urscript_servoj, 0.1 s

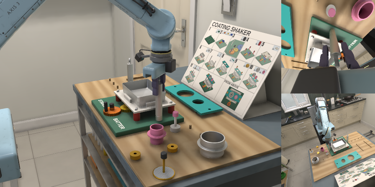R joints -5 43 -15 88 -4 60 25, 633 -47 999, 0 0 -100, -82 -57 0, 32. Torso joints 578. Camera 201 -891 1367, 36 85 -38, 92 -40 -2
servoj([-0.0808, 0.7437, -0.2565, 1.5281, -0.0656, 1.0476, 0.4351])
rq_move(143)
set_torso([0.578])

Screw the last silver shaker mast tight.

servoj([-0.0038, 0.7209, -0.1213, 1.5533, -0.1712, 1.0163, 0.0496])
